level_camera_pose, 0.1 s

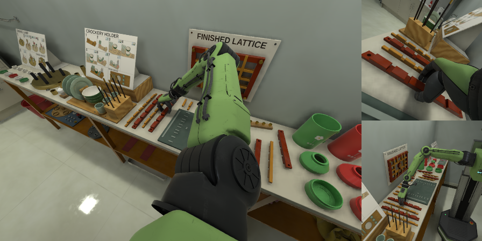R -97 586 612, 0 100 0, -90 0 44, 35, tips 15 22 124, 24 72 125, 7 72 125, -10 40 66. Base. Head -65 48. Camera 606, 0 74 67, 100 0 0
R476646403500600500410500544035t500500500i500500500m500500500r500500500 B500500500 E500500

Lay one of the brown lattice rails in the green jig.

R476647403500600500410500544033t500502500i500498500m500498500 E501500
